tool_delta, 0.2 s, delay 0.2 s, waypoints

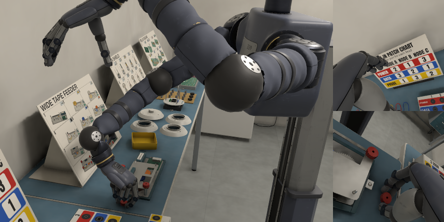R -83 684 1025, 0 100 0, 95 0 -32, 17, tips 15 31 124, 24 63 125, 6 63 125, -10 43 56, -22 42 51. L -168 196 800, 0 100 0, 99 0 10, 96, tips 15 12 123, 21 -106 124, 4 -106 125, -13 -107 122, -28 -104 102. Base. Camera 699, 3 35 94, 100 -7 0

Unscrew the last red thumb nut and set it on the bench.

R500500488500500535508t500497500i500504500m500504500r500498504l500499503 L500500500 B500500500
